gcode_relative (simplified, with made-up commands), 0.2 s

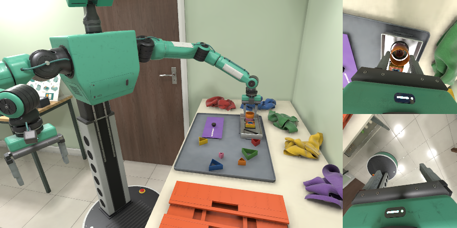R 382 -409 281, 0 0 -100, 0 -100 0, 110. L 473 751 63, 1 -1 -100, 88 47 0, 54. Base. Camera 1008 -503 640, -65 65 -39, 73 69 -7

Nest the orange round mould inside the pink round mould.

T2 G91 G1 X-0.4 Y0.1 Z-8.2 A0.0 B0.0 C0.0 S52.5
